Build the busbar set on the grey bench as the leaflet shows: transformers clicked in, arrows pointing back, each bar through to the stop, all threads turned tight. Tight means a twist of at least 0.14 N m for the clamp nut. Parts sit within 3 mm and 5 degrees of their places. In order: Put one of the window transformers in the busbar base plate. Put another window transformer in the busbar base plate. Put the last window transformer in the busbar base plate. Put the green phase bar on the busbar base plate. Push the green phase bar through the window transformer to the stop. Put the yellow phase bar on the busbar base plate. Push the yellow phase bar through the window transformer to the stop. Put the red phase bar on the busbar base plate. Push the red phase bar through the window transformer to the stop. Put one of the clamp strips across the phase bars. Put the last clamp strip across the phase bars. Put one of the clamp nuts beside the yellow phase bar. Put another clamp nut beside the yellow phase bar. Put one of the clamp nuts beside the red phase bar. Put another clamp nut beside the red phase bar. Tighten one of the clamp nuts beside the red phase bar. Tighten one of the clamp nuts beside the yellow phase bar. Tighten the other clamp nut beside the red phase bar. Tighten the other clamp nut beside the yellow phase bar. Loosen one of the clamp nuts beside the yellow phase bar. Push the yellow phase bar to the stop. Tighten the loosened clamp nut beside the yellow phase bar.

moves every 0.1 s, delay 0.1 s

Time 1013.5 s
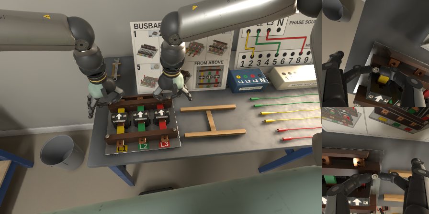C556 R506633353500600500594500535017t500481628i523587641m500516630r477586641e569526331 L446634348500600500585500552015t500517628i523421645m500485630r477415642e395528304 E491556

R500499499501441501500i500512491m500499500r500511492e491486497 L501500499500441501500i500485491r500489492e498511501
R501499500500454500500r500509493 L501499499500454501500i500487492r500489492
R501499500500478500500i500506495r500506495 L501499499500478500500t500500501i500489492r500490493
Rr500504497 Li500491493
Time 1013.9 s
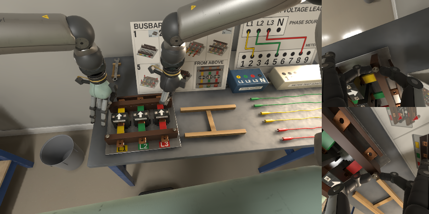C556 R506633354500600500545500589016t500482629i523600631m500516630r477600631e566520330 L446634348500600500527500596015t500518628i523404635m500485630r477402633e393533304 E491556

Ri500502498 Lr500496496
R500499499500500500500r500501499 Lr500498498
Li500497497
Ri500502498
Rt500504500m500497500 Lt500496500m500503501
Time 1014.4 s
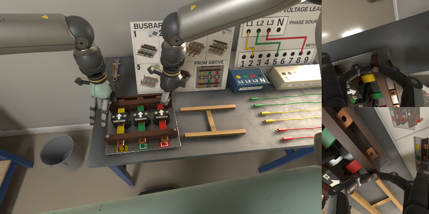C556 R506632354500600500544500590016t500482629i523600631m500516630r477602629e566520330 L446634348500600500527500596015t500518629i523399631m500485630r477398630e393533304 E491556

R501499499500502500500t500505500m500495500 L500499499501501501500t500495500m500504501r500499500
R501499498500503500500t500502500 L500499499501503501500t500495500m500505500
R501499499500504500500t500499499m500495500 L501499499500504500500t500500499m500501499
R501500499500506500500t500501499m500498499 L501499499500506500500t500498497i500499499m500506496r500502502
